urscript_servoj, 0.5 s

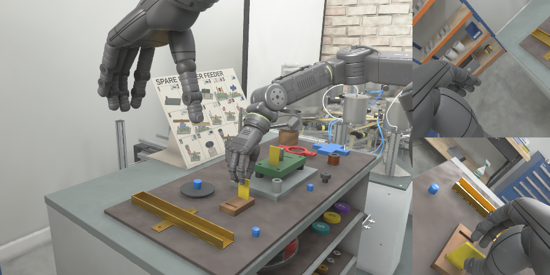R joints 91 23 -104 97 109 -36 -28, 457 77 77, 0 10 -100, -1 100 10, 20, tips 12 23 105, 20 55 106, 5 56 105, -8 33 55, -18 33 50. L joints 60 131 -39 122 120 -65 3, 300 455 324, 0 0 -100, -100 0 0, 81, tips 13 10 103, 18 -89 104, 3 -90 105, -11 -90 102, -24 -88 86. Torso joints 715. Base. Camera 29 688 397, 64 -71 -29, -75 -67 0
servoj([1.5945, 0.3939, -1.8220, 1.6908, 1.8944, -0.6320, -0.4835]) # right
rq_move(192) # right
set_thumb([0.012, 0.023, 0.105]) # right
set_index([0.020, 0.055, 0.106]) # right
set_middle([0.005, 0.056, 0.105]) # right
set_ring([-0.008, 0.033, 0.055]) # right
set_little([-0.018, 0.033, 0.050]) # right
servoj([1.0428, 2.2930, -0.6759, 2.1235, 2.0907, -1.1266, 0.0467]) # left
rq_move(0) # left
set_thumb([0.013, 0.010, 0.103]) # left
set_index([0.018, -0.089, 0.104]) # left
set_middle([0.003, -0.090, 0.105]) # left
set_ring([-0.011, -0.090, 0.102]) # left
set_little([-0.024, -0.088, 0.086]) # left
set_torso([0.715])
set_base([0.000, 0.000, 0.0000])

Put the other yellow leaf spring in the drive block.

servoj([1.5868, 0.3936, -1.8262, 1.6895, 1.8856, -0.6246, -0.4832]) # right
rq_move(212) # right
set_thumb([0.012, 0.027, 0.105]) # right
set_index([0.020, 0.051, 0.106]) # right
set_middle([0.005, 0.052, 0.105]) # right
set_ring([-0.008, 0.033, 0.056]) # right
set_little([-0.017, 0.033, 0.050]) # right
